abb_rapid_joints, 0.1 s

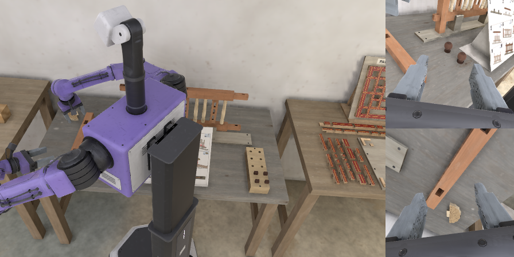R joints 77 24 88 79 -77 -107 108, 567 -126 203, 8 -20 -98, 30 94 -17, 68. L joints 65 46 81 73 142 82 -141, 479 121 200, -24 -94 -25, -97 25 1, 60. Torso joints 831. Base. Camera -478 587 1276, 34 -63 -69, -85 -53 7
T_ROB_R: MoveAbsJ [77.2,24.5,88.5,78.9,-76.6,-106.8,107.6], vmax, fine, tool0;
T_ROB_R: g_MoveTo 68.2;
T_ROB_L: MoveAbsJ [64.9,46.2,80.8,72.6,142.4,81.7,-141.1], vmax, fine, tool0;
T_ROB_L: g_MoveTo 59.7;
Set_torso [831.0];
Set_base [0.0,0.0,0.0];

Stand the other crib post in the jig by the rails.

T_ROB_R: MoveAbsJ [71.2,17.0,86.0,63.3,-85.9,-95.6,126.5], vmax, fine, tool0;
T_ROB_L: MoveAbsJ [65.0,46.2,80.8,72.7,142.4,81.6,-141.0], vmax, fine, tool0;
